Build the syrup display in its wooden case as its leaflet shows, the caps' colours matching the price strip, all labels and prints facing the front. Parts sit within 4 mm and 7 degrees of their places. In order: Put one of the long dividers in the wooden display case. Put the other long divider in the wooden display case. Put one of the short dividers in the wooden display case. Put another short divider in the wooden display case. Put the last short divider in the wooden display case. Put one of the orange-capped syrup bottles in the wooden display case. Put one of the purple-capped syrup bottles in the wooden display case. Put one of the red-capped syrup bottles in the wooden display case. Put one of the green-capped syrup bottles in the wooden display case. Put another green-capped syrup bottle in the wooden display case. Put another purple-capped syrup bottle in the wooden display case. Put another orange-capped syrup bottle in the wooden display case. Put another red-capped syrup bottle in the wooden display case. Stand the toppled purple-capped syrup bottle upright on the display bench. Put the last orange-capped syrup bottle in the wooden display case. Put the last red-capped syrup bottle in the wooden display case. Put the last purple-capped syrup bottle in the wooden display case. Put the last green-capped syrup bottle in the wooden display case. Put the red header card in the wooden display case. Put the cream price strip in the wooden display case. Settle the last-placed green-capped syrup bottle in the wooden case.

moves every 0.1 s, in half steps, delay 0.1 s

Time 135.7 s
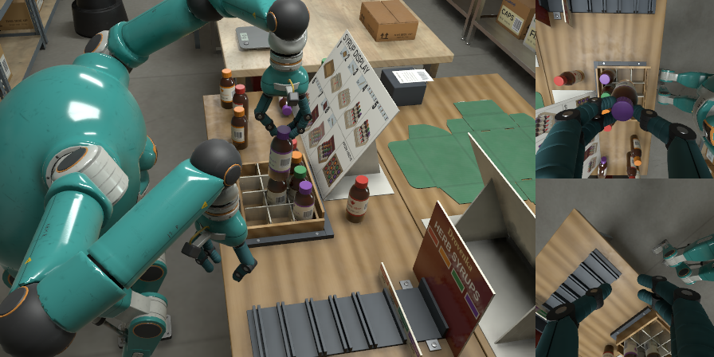C542 R481666377500600500414500551035t500473646i512525647m488525646e429631330 L508648447499600500401499486018t500517644i512481646m488484646e467604507

L501588496499500498500
L500568500
L498546501
L498522501
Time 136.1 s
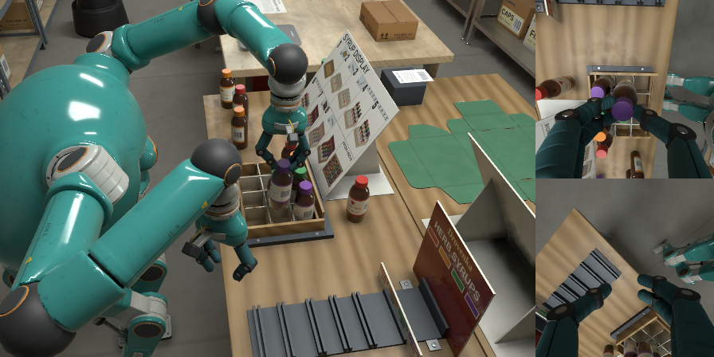C542 R481666378500600500414500551035t500473646i512525647m488525646e429631330 L509665446500600500401500486018t500517644i512481646m488484646e471609509

L500506500
hold
hold
L499506503496502495500
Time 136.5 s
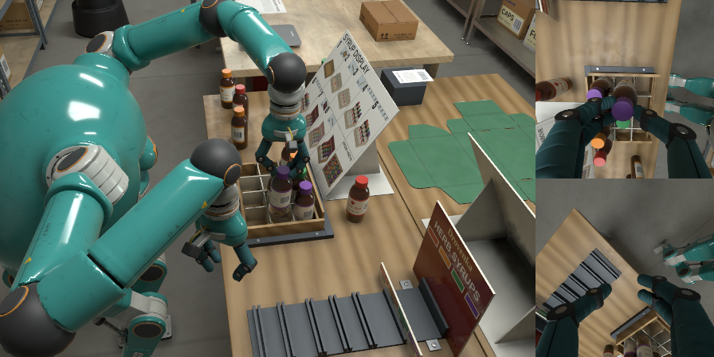C542 R481666378500600500414500551035t500473646i512525647m488525646e429631330 L509668446500600500401500486018t500517644i512481646m488484646e471611510

L497512503495502491500
L498520505495500493500
L498528501
L500540500e505510502
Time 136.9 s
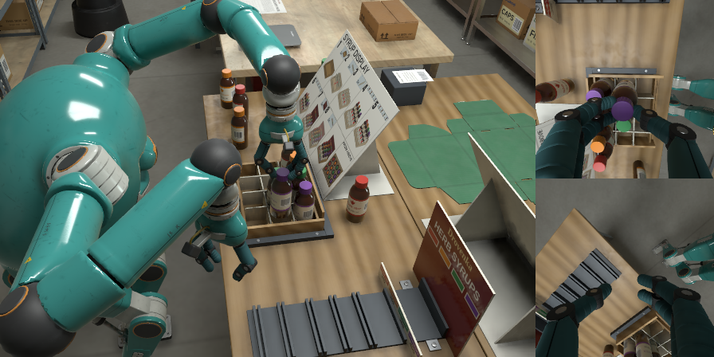C542 R481666378500600500414500551035t500473646i512525647m488525646e429631330 L508671446505600497401504487018t500517644i512481646m488484646e472611514

L500546500
L500540500t500471485i500529486m500523490
L500526500
L500512500
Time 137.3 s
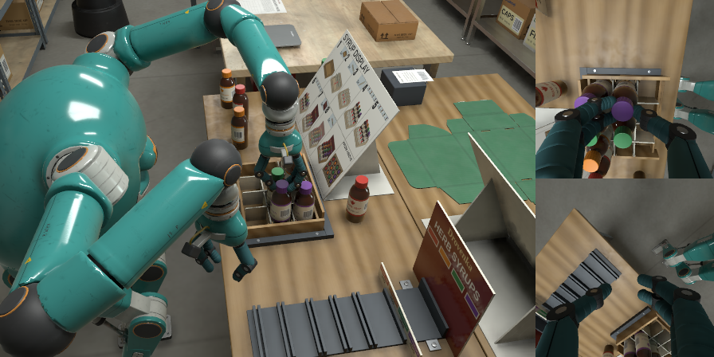C542 R481666378500600500414500551035t500473646i512525647m488525646e429631330 L508680446505600497401504487018t500517644i512481646m488484646e473614514

hold
hold
L500502500t500484494i500515494m500512496
L500504500t500499500i500501500m500501500
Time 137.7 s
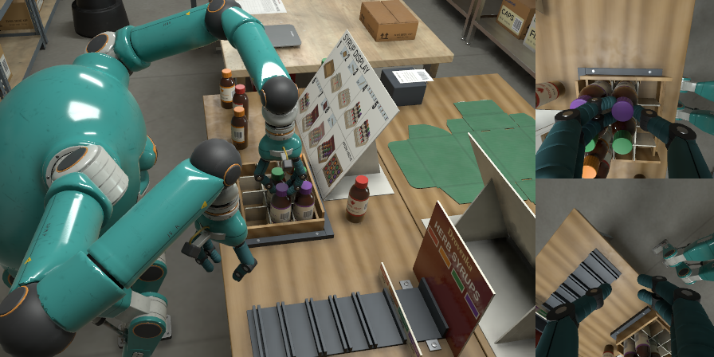C542 R481666378500600500414500551035t500473646i512525647m488525646e429631330 L508681446505600497401504487018t500517644i512481646m488484646e474614514

Lt500501500i500499500m500499500
L500502500t500502500i500498500m500497500
L500488500t500503500i500497500m500496500
L499470503t500505500i500495500m500493500
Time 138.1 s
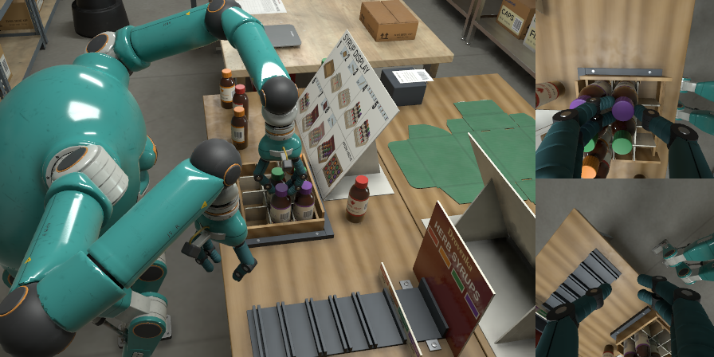C542 R481666378500600500414500551035t500473646i512525647m488525646e429631330 L508680446505600497401504487025t500521645i512478646m488480646e473614514

L496460512500504500500t500505500m500494500
L488462526500506500500t500505500m500495500
L476476553503512501500
L464488578503516501500e489476582
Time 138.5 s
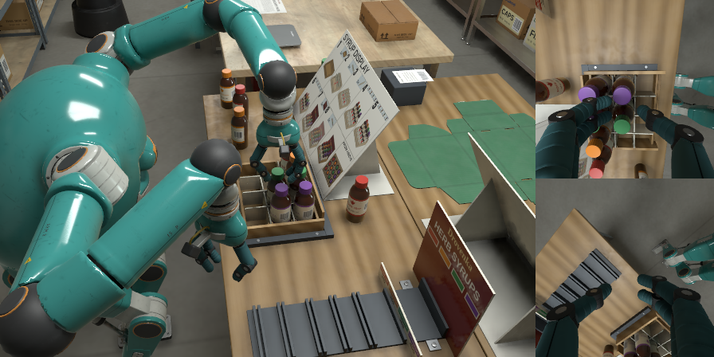C542 R481666378500600500414500551035t500473646i512525647m488525646e429631330 L506673450505600497401504490035t500526645i512474646m488475646e472611518

L459496593503520501500e484480599
L456500598503522501500e480488600
L456504598503522501500e476494600
L456506598503520503500e471498597
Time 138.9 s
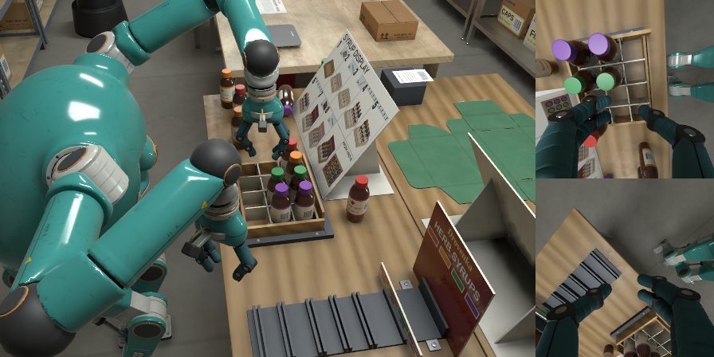C542 R481666378500600500414500551035t500473646i512525647m488525646e429632330 L497673470504600498400504506036t500527645i512474647m488474646e469607537

L456506598503520503500e466504595
L456508598501522504500e459508595
L456506598501522504500e452510593
L456504598503522503500e446510587
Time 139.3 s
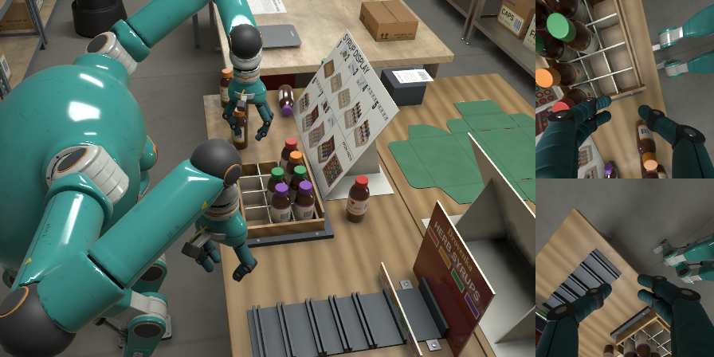C542 R481666378500600500414500551035t500473646i512525647m488525646e429632330 L487674491502600498402502521036t500527645i512474647m488474646e461607559

L458506596503520503500e441514585
L460506591503518501500e438516577
L469504568503516501500e450512556
L480504545501510502500
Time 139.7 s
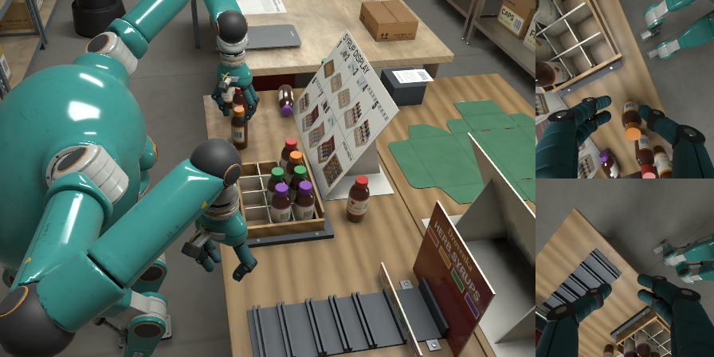C542 R481666378500600500414500551035t500473646i512525647m488525646e429631330 L478675511501600499407501535036t500527645i512474647m488474646e448610577

L490502520501504502500
hold
hold
hold
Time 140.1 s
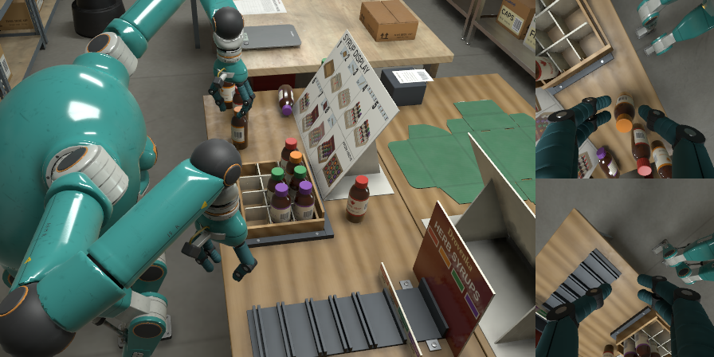C542 R481666378500600500414500551035t500473646i512525647m488525646e429631330 L476676515500600499408501539036t500527645i512474647m488474646e444612582

L505502515
L511508530
L516516545
L518524551
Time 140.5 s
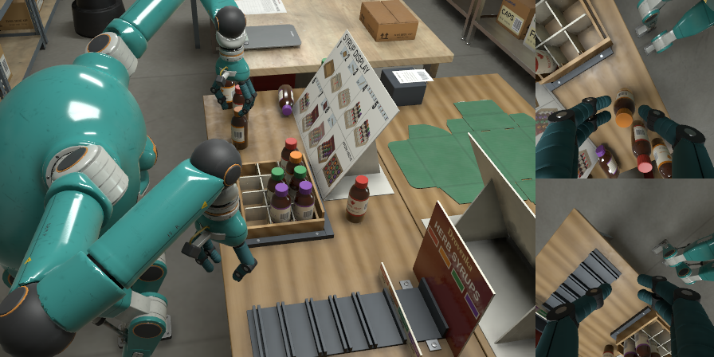C542 R481666378500600500414500551035t500473646i512525647m488525646e429631330 L477677519500600500408500539036t500527645i512474647m488474646e442613584

L513526536
L505522515t500497500i500504500m500503500
L501516502t500489500i500512500m500511500
L500512500
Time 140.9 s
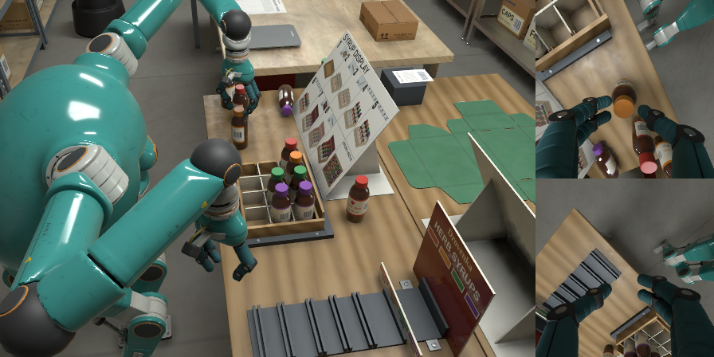C542 R481666378500600500414500551035t500473646i512525647m488525646e429631330 L479682526500600500408500538029t500523645i512478647m488477646e439617588

L500508500t500498500i500503500m500502500
Lt500487494i500511495m500508496
Lt500475487i500520491m500517492
Lt500469483i500525488m500522490
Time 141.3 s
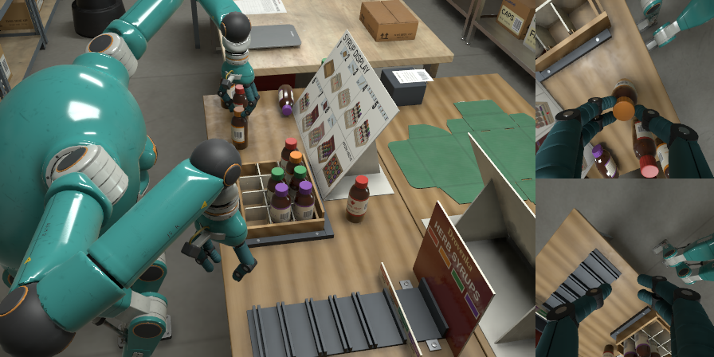C542 R481666378500600500414500551035t500473646i512525647m488525646e429631330 L479683526500600500408500539019t500519644i512481646m488483645e439617588

L500498500t500474486i500523490m500518492
L501484497t500479491i500519493m500514495
L504468492500498500500t500480491e500480489
L514456467500492500500t500477489i500522491m500516494
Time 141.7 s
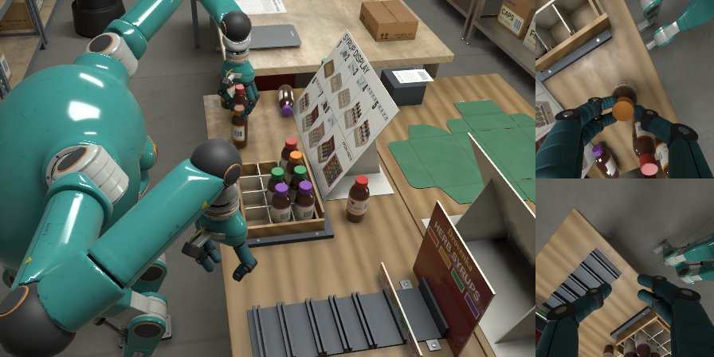C542 R481666378500600500414500551035t500473646i512525647m488525646e429631330 L480681525500600500408500538018t500518644i512481646m488484645e439617588

L524450443500486500500t500478490i500521491m500515494
L535450424500482500500t500475488i500523490m500518493
L538452416500480500500t500472486i500526489m500520492
L539452412500478500500t500471485i500527488m500521491e554464419
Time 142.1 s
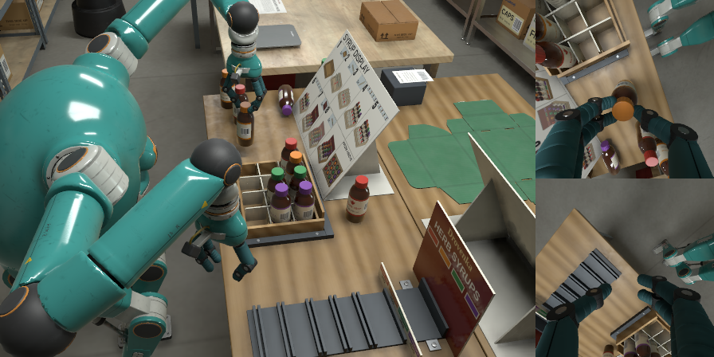C542 R481666378500600500414500551035t500473646i512525647m488525646e429632330 L487670510500600500403500526018t500518644i512481646m488484645e450610575

L539452412500478500500e548464415
L539452412500478500500e544472414
L539454412500478500500e539476412
L539456412500478500500e531476408
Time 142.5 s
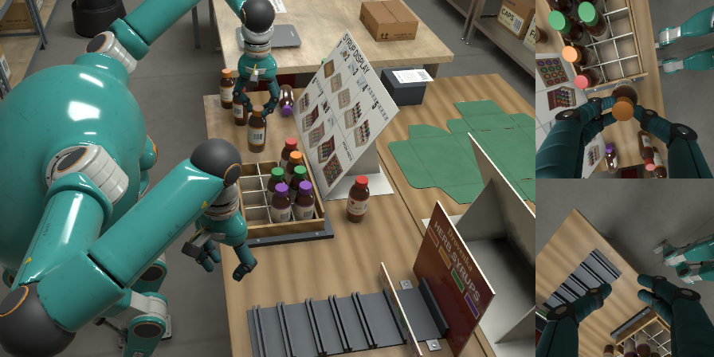C542 R481666378500600500414500551035t500473646i512525647m488525646e429631330 L496660491499600500400499509018t500517644i512481646m488484645e460603556

L539458412499478498500e525480408
L533476425499478498500e521490421
L527500439500480500500e518500436
L517534464498482501500e516510467
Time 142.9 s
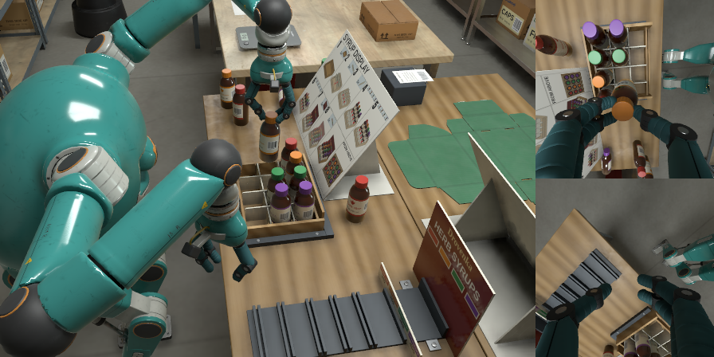C542 R481666378500600500414500551035t500473646i512525647m488525646e429632330 L502654476500600501400500495018t500517644i512481646m488484645e464600542

L507562485497486499500
L502562499499492498500
L500544500
L500520500
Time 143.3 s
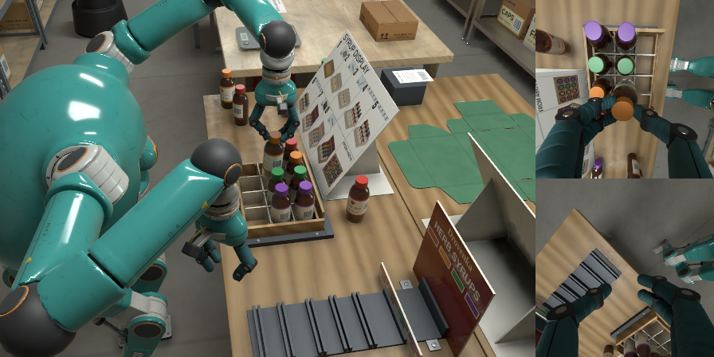C542 R481666378500600500414500551035t500473646i512525647m488525646e429631330 L504666473500600500401500486018t500517644i512481646m488484645e468604538

hold
hold
L496506501499502496500
L494516500497502492500
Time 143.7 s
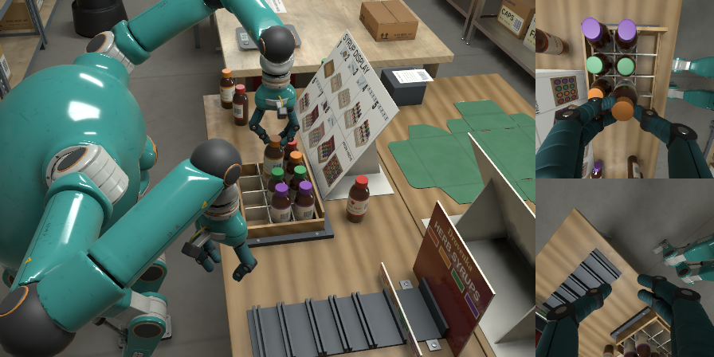C542 R481666378500600500414500551035t500473646i512525647m488525646e429631330 L504668473501600500401500487018t500517644i512481646m488484645e468605538

L494524502
L498528501
L500540500
L500548500t500472485i500528487
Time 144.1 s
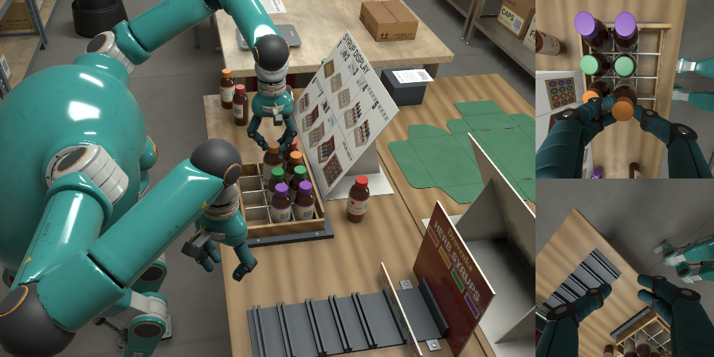C542 R481666378500600500414500551035t500473646i512525647m488525646e429631330 L503675473504600499401503487018t500517644i512481646m488484645e469608540

L500540500e506512500
L500524500
L500510500499500498500
L500504500
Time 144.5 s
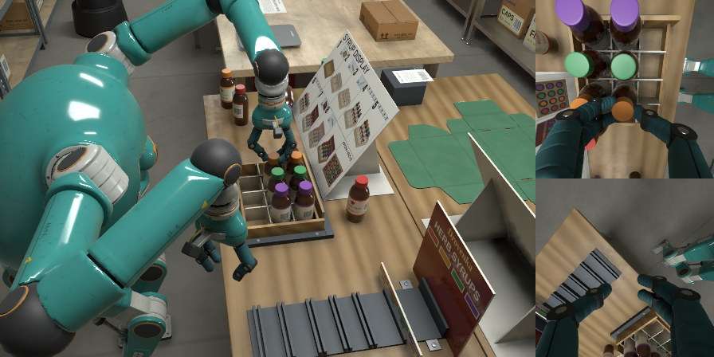C542 R481666378500600500414500551035t500473646i512525647m488525646e429631330 L503681473504600499401504488018t500517644i512481646m488484645e470610540

L500500500
hold
L500502500t500478490i500522491m500516494
Lt500492497i500508497m500506498
L500504500t500501500i500499500m500499500
Lt500502500i500498500m500498500
L500502500t500503500i500497500m500497500
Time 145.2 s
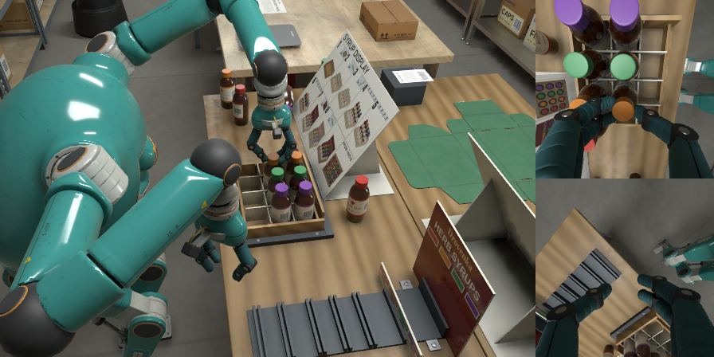C542 R481666378500600500414500551035t500473646i512525647m488525646e429631330 L503681473504600499401504487021t500520644i512480646m488483645e470610540

L500488500t500503500i500497500m500496500
L498468505t500503500i500496500m500495500
L493446524t500504501i500496500m500495501
L486438545t500504501m500496501
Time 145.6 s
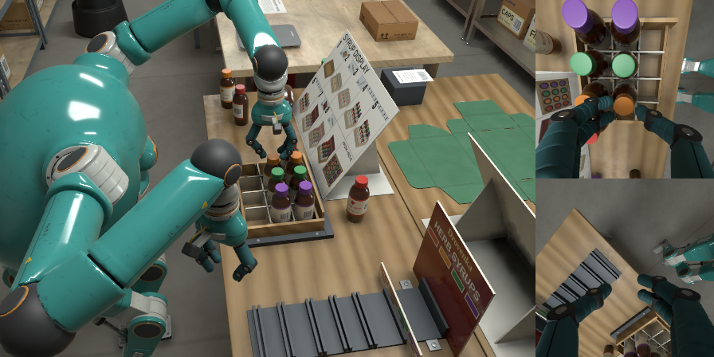C542 R481666378500600500414500551035t500473646i512525647m488525646e429631330 L503677474504600499401504487029t500523644i512476646m488478645e469609541

L479456571501502502500m500497501e463476564
L471482593t500502501
L470496600m500498500
L470500600501498502500
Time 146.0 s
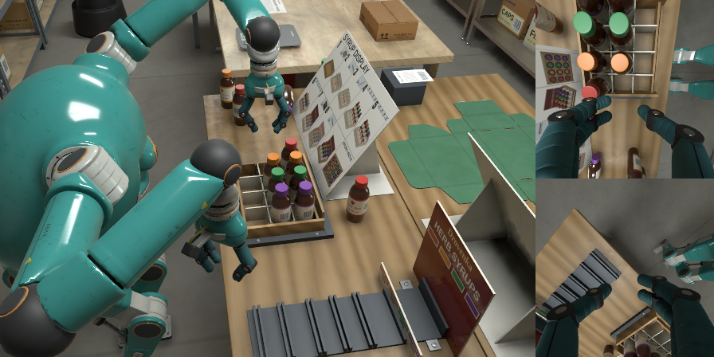C542 R481666378500600500414500551035t500473646i512525647m488525646e429632330 L497669493504600499401503488036t500527645i512474646m488474646e460605559

L470502602m500499500e445506583
L470502602501500504500e440506576
L468500601
L468502601
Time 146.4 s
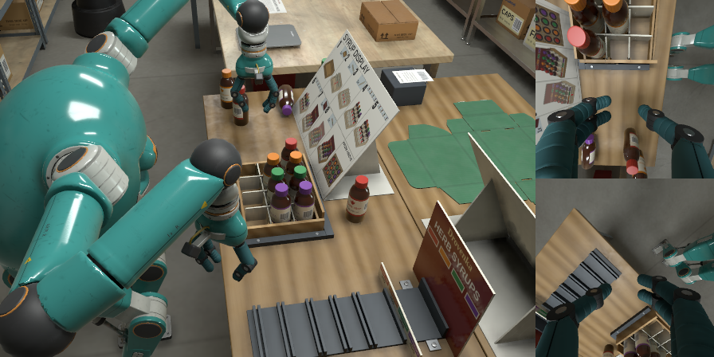C542 R481666378500600500414500551035t500473646i512525647m488525646e429632330 L491670512502600499401502488036t500527646i512474646m488474646e450606573

L470502600503500501500
L472502599503500503500e429520557
L473508590e432518547
L477516578
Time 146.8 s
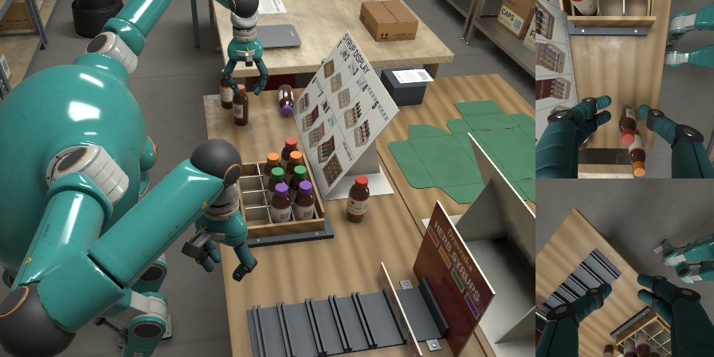C542 R481666378500600500414500551035t500473646i512525647m488525646e429632330 L484670534501600499401501488036t500527646i512474646m488474646e435611587

L486528550
L495532521
L499520504
L501506502
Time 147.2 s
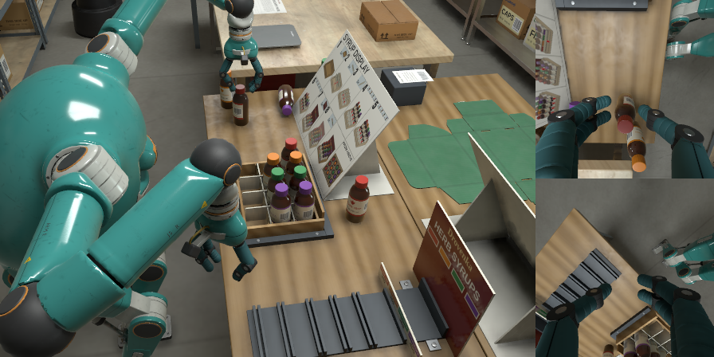C542 R481666378500600500414500551035t500473646i512525647m488525646e429631330 L481676543500600500401500488036t500527646i512474646m488474646e426615593

hold
L500500500
L499500503
L496502514
L494508530
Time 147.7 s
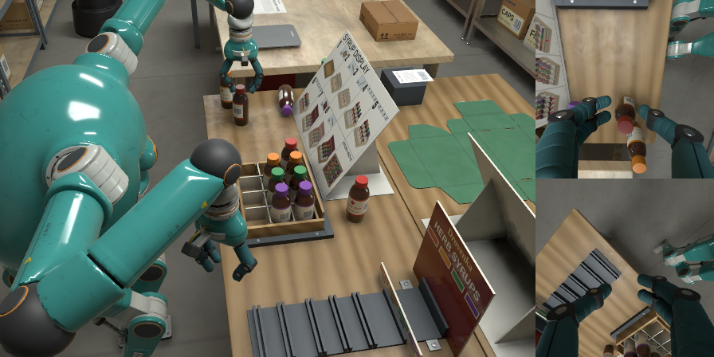C542 R481666378500600500414500551035t500473646i512525647m488525646e429631330 L481676544500600500401500488036t500527646i512474646m488474646e425616594

L490516548
L487522558
L491524541
L497522516t500496500i500504500m500503500
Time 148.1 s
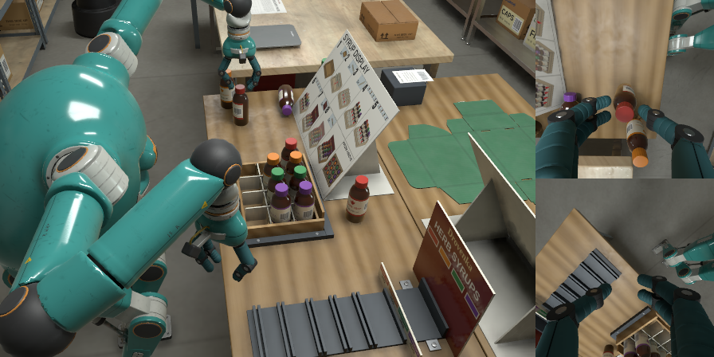C542 R481666378500600500414500551035t500473646i512525647m488525646e429631330 L479679553500600500401500488036t500527646i512474646m488474646e419619597

L499518503t500488500i500512500m500511500
L500514500m500511500
Lt500496499i500503500m500502500
Lt500488494i500508496m500507497
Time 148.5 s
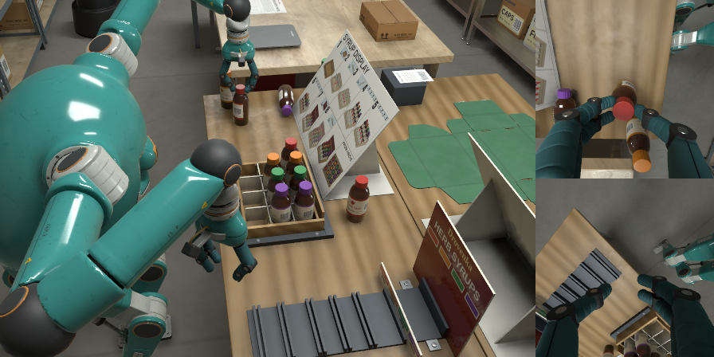C542 R481666378500600500414500551035t500473646i512525647m488525646e429631330 L478683555500600500401500488021t500520646i512481647m488481646e418620598

Lt500475487i500518492m500516493
Lt500470483i500524489m500522490
L499498498t500473485i500522490m500520491
L501484497t500477489i500520492m500517493
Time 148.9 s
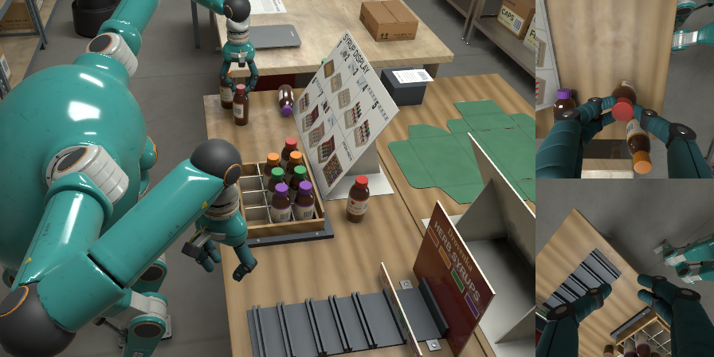C542 R481666378500600500414500551035t500473646i512525647m488525646e429631330 L478683555500600500401500488018t500517644i512481646m488482645e418620598

L503468490500498500500t500479491i500519493m500516494
L511460466500490500500t500476489i500521492m500519493e526478484
L520458438500482500500t500477489i500520492m500517493e549468472
L527458416500476500500t500474487i500523491m500520492e567464461
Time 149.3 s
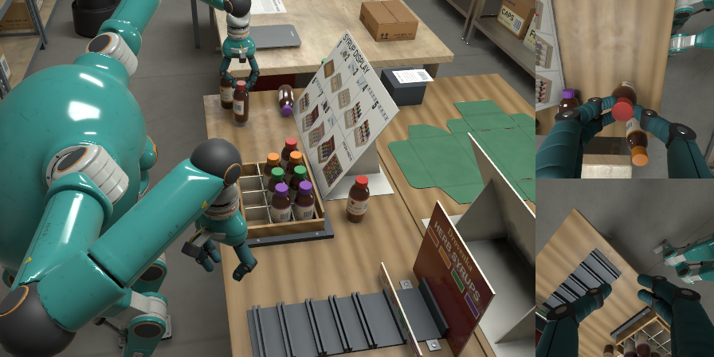C542 R481666378500600500414500551035t500473646i512525647m488525646e429632330 L480677550500600500401500483018t500517644i512481646m488482646e423616595

L529460407500472500500t500471485i500525489m500523491e572464453
L529460403500472500500t500470483i500526488m500524489e574462444
L529460403498472501500e570464439
L532460404498472501500e563462433
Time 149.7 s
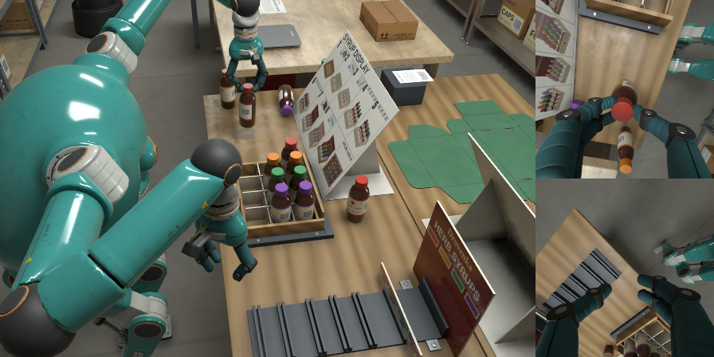C542 R481666378500600500414500551035t500473646i512525647m488525646e429631330 L486670532500600501406500466018t500517644i512481646m488482646e435610587

L532460404500472500500e559464428
L530460405500472500500e555466423
L530460405500472500500e548466419
L532460404499472498500e544470414
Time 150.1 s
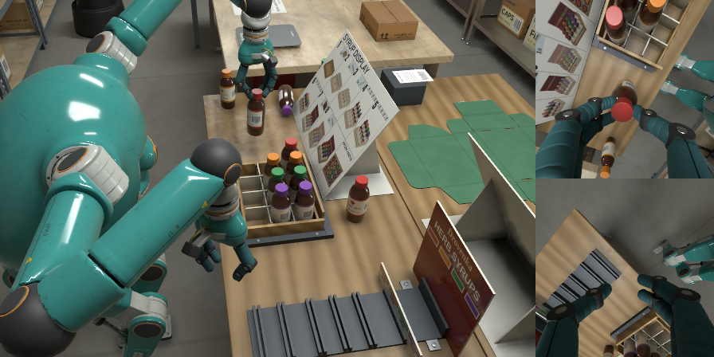C542 R481666378500600500414500551035t500473646i512525647m488525646e429631330 L493661512500600500415500447018t500517644i512481646m488482646e449602571

L530464406497472499500e538476415
L526480417498472501500e530482424
L521502433500474500500
L513536459499478498500
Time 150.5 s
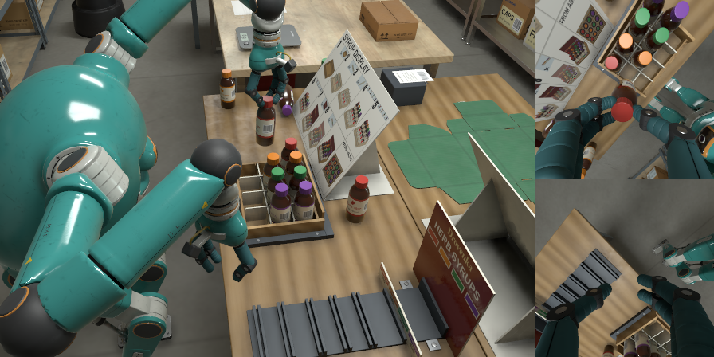C542 R481666378500600500414500551035t500473646i512525647m488525646e429631330 L500654490499600500430500428018t500517644i512481646m488482646e459597549

L505562485499482498500
L501562497500490500500
L500544500
L500522500
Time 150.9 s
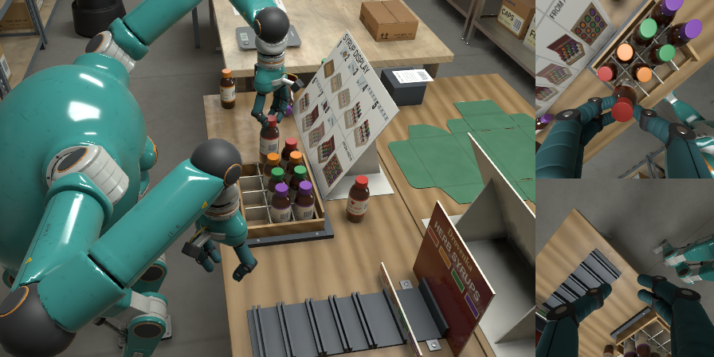C542 R481666378500600500414500551035t500473646i512525647m488525646e429632330 L501665486500600500438500421018t500517644i512481646m488482646e462600548

hold
hold
hold
L497506497503498497500t500471484
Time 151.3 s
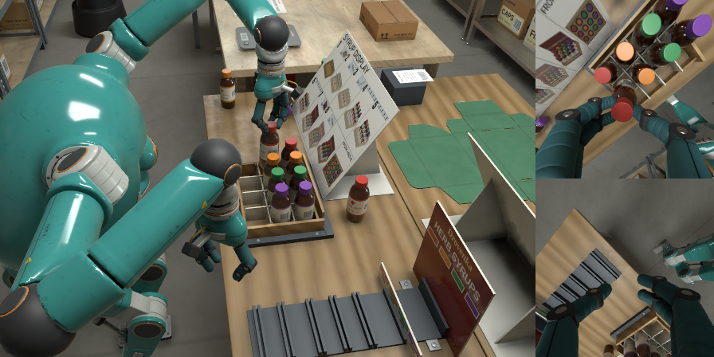C542 R481666378500600500414500551035t500473646i512525647m488525646e429632330 L501668486500600500438500421018t500517644i512481646m488482646e462601549

L496514495504498494500
L496522495504500494500e499494492
L499528498
L500540500
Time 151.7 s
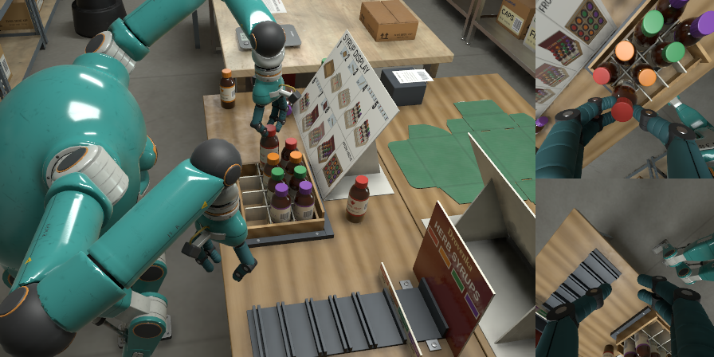C542 R481666378500600500414500551035t500473646i512525647m488525646e429631330 L501671485503600503439505421018t500517644i512481646m488482646e463601547

L500548500
L500540500
L500526500
L498512501
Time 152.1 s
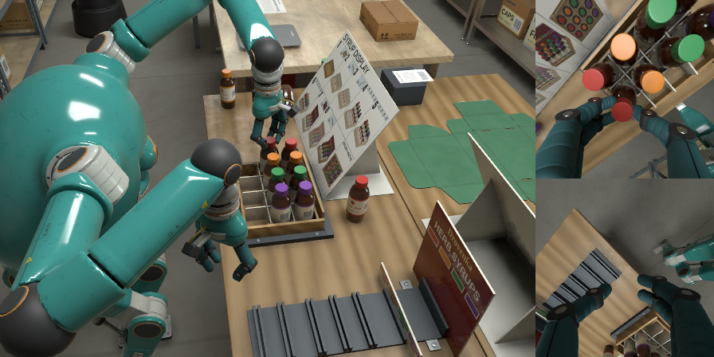C542 R481666378500600500414500551035t500473646i512525647m488525646e429631330 L501680486503600503439505421018t500517644i512481646m488482646e465604547

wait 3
L500502500t500485494i500514495m500513496
L500504500t500501500i500501500m500501500
Lt500501500i500499500m500499500
L500502500t500502500i500497500m500497500
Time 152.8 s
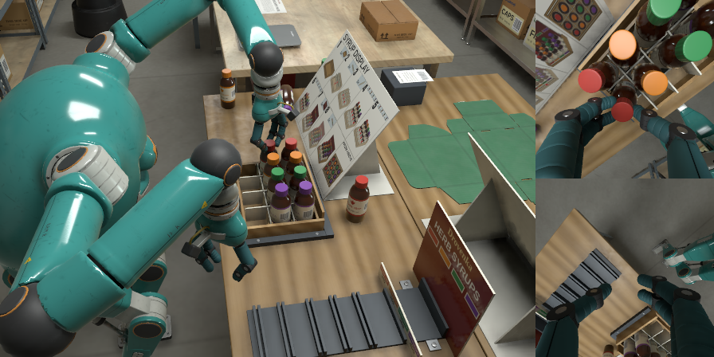C542 R481666378500600500414500551035t500473646i512525647m488525646e429631330 L501681485504600503439505421021t500519645i512481646m488481646e465604548

L500488500t500503500i500496500m500496500
L501472502t500505500i500496500m500495500
L501462510502502499500t500506500i500497500
L500462525504506499500t500506500i500497500m500496500e481480513
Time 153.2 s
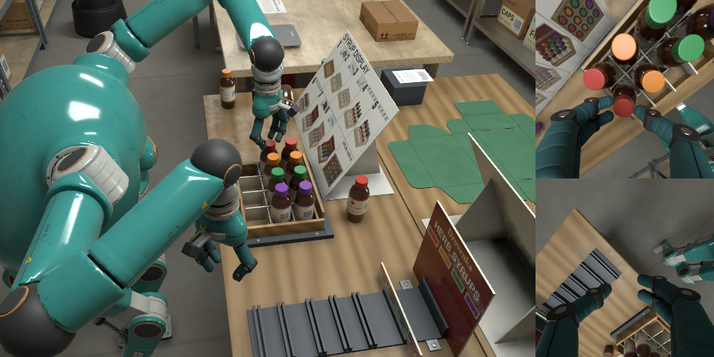C542 R481666378500600500414500551035t500473646i512525647m488525646e429631330 L501676486504600504438505421031t500524645i512476646m488476646e464603548

L504476554508514497500t500512501i500489500m500489501e477486531
L507494580513520495500t500513501i500487500m500487501e476496547
L511512596515524495500i500490500e476506553
L510522600518526496500e477512555
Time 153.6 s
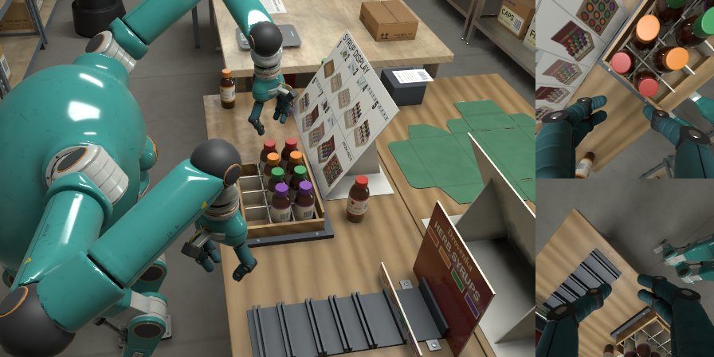C542 R481666378500600500414500551035t500473646i512525647m488525646e429632330 L502674502507599511429513431055t500537646i512464646m488464647e459602557

L509526598518526496500e476514553
L509526598518524496500e475512549
L509528598518524498500e474514547
L509526598518524498500
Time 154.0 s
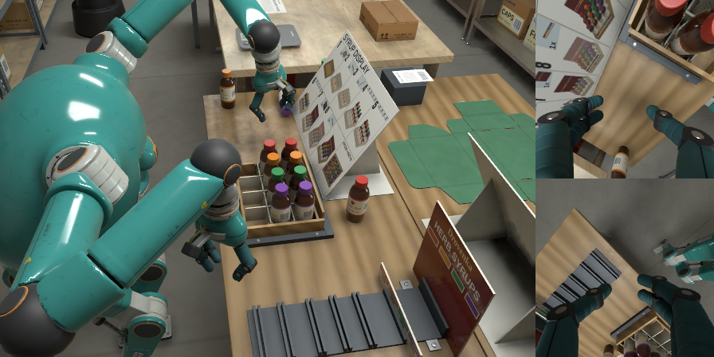C542 R481666378500600500414500551035t500473646i512525647m488525646e429631330 L504679521512597520419521446059t500538646i512463646m488463647e454604566

L509528598519524500500
L509526598519524500500
L509528598521524499500e469516539
L509526598521522499500e470514534
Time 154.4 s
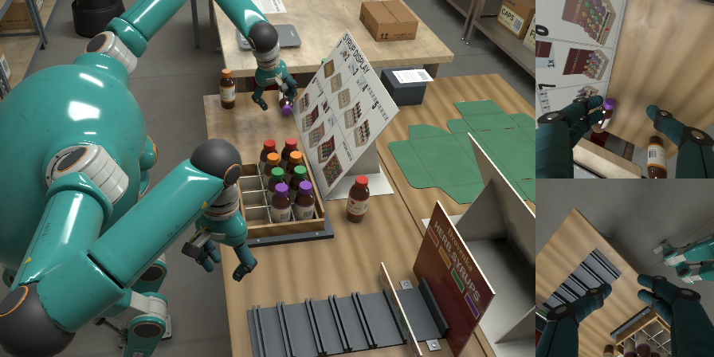C542 R481666378500600500414500551035t500473646i512525647m488525646e429631330 L506685543517594531410528465059t500538646i512463646m488463647e448608576

L509526597520522502500e472518533
L511526596520522502500e472520533
L511528596520522502500e473522531
L509524590520520502500e473518526
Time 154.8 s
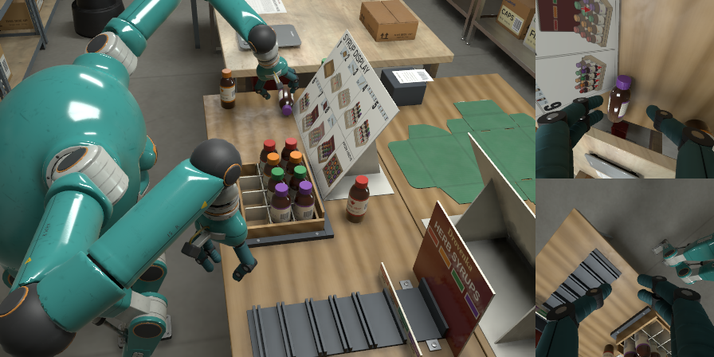C542 R481666378500600500414500551035t500473646i512525647m488525646e429632330 L507691565522588541406530485059t500538646i512463646m488463647e442612584

L505518568516516503500
L505512545511510500500
L503506520504504501500
L500502506
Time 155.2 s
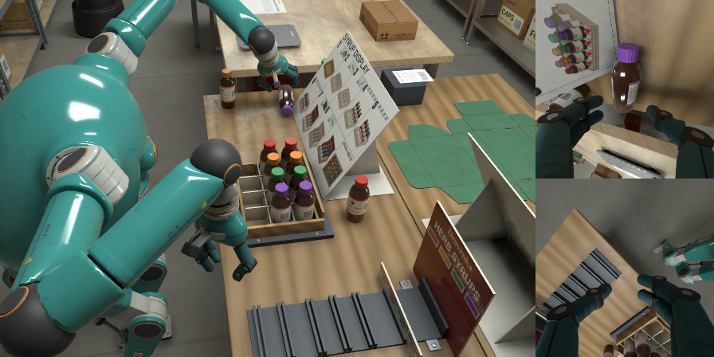C542 R481666378500600500414500551035t500473646i512525647m488525646e429632330 L509694578525585547404529498059t500538646i512463646m488463647e437615588

hold
hold
L505516507
L509532514500502500500
L513542519
